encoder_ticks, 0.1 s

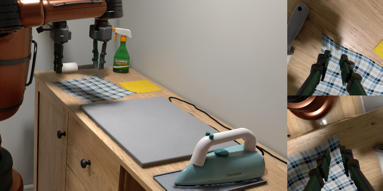R joints 101 19 -83 115 91 -79 119, 388 148 892, 0 -1 -100, 6 100 -1, 25. L joints 118 51 -121 108 112 -52 86, 594 168 892, 0 0 -100, 38 -93 0, 25. Torso joints 348. Camera -244 -1626 1431, 50 81 -32, 86 -49 10
3192,2260,1109,3352,3084,1146,3404,25,3390,2631,669,3278,3322,1452,3023,25,348

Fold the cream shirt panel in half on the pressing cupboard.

3184,2264,1100,3359,3068,1154,3397,25,3385,2636,662,3283,3314,1461,3027,25,348
